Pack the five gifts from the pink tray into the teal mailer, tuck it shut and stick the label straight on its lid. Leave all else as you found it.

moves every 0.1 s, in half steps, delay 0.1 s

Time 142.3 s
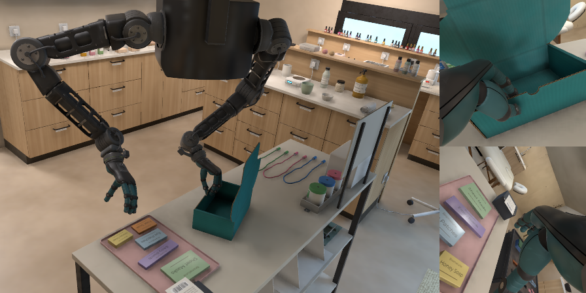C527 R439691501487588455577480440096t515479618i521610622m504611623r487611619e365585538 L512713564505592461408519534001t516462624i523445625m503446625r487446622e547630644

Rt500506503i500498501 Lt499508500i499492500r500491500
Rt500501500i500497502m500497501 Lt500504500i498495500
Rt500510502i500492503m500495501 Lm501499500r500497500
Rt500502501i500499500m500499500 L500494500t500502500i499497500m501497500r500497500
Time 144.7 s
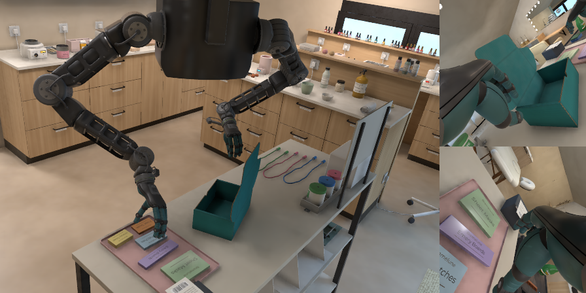C527 R467703490480589459576488436096t515486622i521608623m504608624r487609621e379612537 L532687601516585450485553584025t515473624i521433625m504433625r487432622e594606658

R592540466504504505500 L525484546499532481500
R590538465503504506500 L525482546500532479500
R591540468503504506500 L526482548500530479500
R580534471504502505500 L523486542500526484500
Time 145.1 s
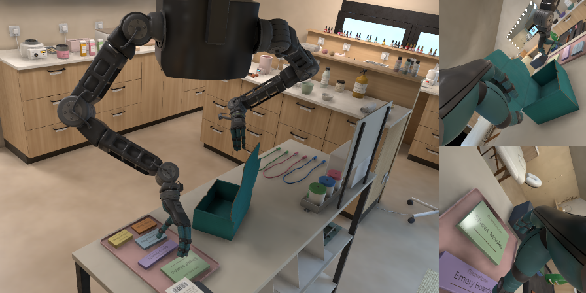C527 R487712483474589463574493433096t515486622i521608623m504608624r487609621e398627533 L538683611516582445513553584025t515473624i521433625m504433625r487432622e604599656

R561524476503502504500 L518490530500522488500
R534514484 L508494518499514493500e519494486
R514506496
L500500500
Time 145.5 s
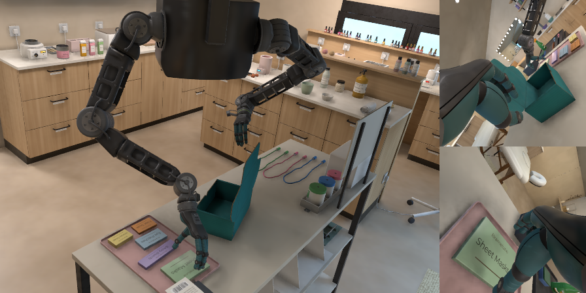C527 R498717478472589464573496432096t515486622i521608623m504608624r487609621e414633530 L541681617515581443529552580025t515473624i521433625m504433625r487432622e610595653

hold
R500500500m500499500r500499500
R495512497t500503501i500499500
R489530491t500508502i500496501m500497500
R489536491t500502501i500499500m500499500
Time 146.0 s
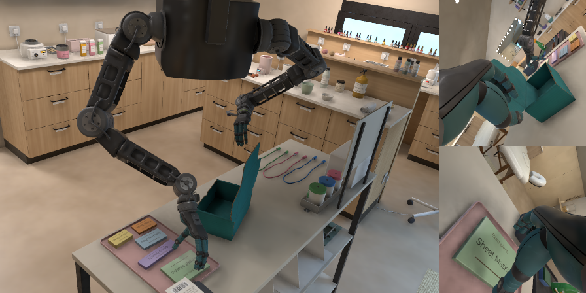C527 R498718478472589464573496432096t515486622i521607623m504608624r488608621e414633531 L541681617515581443529552581025t515473624i521433625m504433625r487432622e610595653

R496532495t500506501i500497501m500498500r500498501
R500526500t500498500i500500501m500499501
R500520500t500499500m500498501r500497500e511502497
R500516500t500499501i500499501m500497501r500497500
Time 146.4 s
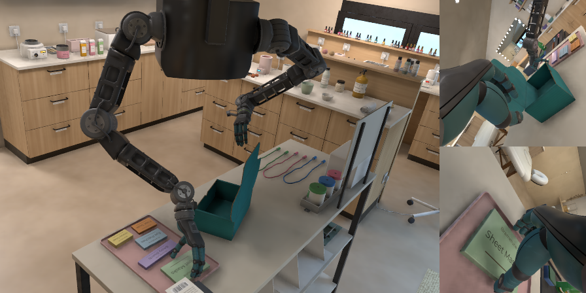C527 R496725477472589464573496432096t515492624i521605624m504606625r488606622e417635532 L541681617515581443528552581025t515473624i521433625m504433625r487432622e610595653

R501512498t500503501i500501500m500499500
R501508503t500502501i500497501m500498500
R499504502
Ri500499500m500495500r500495500
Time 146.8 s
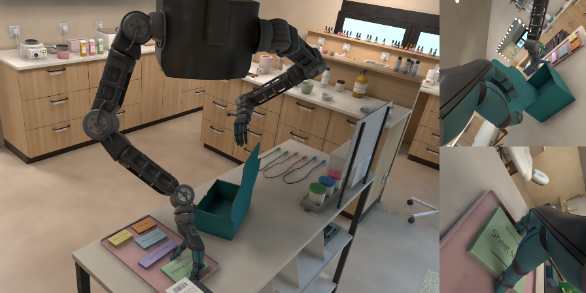C527 R496727477472589464574496432096t513490624i521604625m504603625r488603622e418635531 L541681617515581443528552581025t515473624i521433625m504433625r487432622e610595653

Rt502500500m500495500
Rt502500500m500495500r500495500
Rt502507502i501500500m500499500r500497500
Rt502516504i500497501m500498500
